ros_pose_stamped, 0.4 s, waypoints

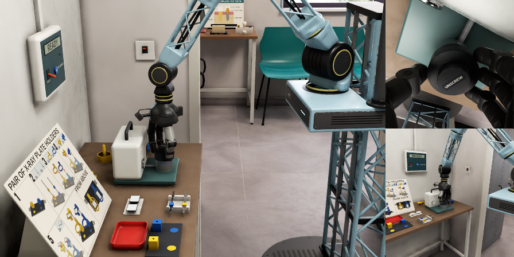R 637 94 95, 0 -1 -100, 31 -95 1, 66, tips 0 -41 175, 30 39 178, 0 48 178, -30 34 177. Base. Camera 618 1759 787, -4 -94 -35, -100 5 -1
pose: {position: {x: 0.6373, y: 0.0935, z: 0.0951}, orientation: {x: 0.988, y: 0.155, z: 0.001, w: 0.004}}
gripper: {position: 0.0657}
thumb: {thumb_x: 0.0000, thumb_y: -0.0414, thumb_z: 0.1755}
index: {index_x: 0.0303, index_y: 0.0392, index_z: 0.1778}
middle: {middle_x: 0.0000, middle_y: 0.0476, middle_z: 0.1784}
ring: {ring_x: -0.0303, ring_y: 0.0337, ring_z: 0.1768}
base: {forward: 0.0000, left: 0.0000, turn_left: 0.000}

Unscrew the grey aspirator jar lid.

pose: {position: {x: 0.6384, y: 0.0920, z: 0.1166}, orientation: {x: 0.997, y: 0.073, z: 0.001, w: 0.003}}
gripper: {position: 0.0765}
thumb: {thumb_x: 0.0000, thumb_y: -0.0472, thumb_z: 0.1755}
index: {index_x: 0.0303, index_y: 0.0434, index_z: 0.1778}
middle: {middle_x: 0.0000, middle_y: 0.0511, middle_z: 0.1784}
ring: {ring_x: -0.0303, ring_y: 0.0407, ring_z: 0.1769}
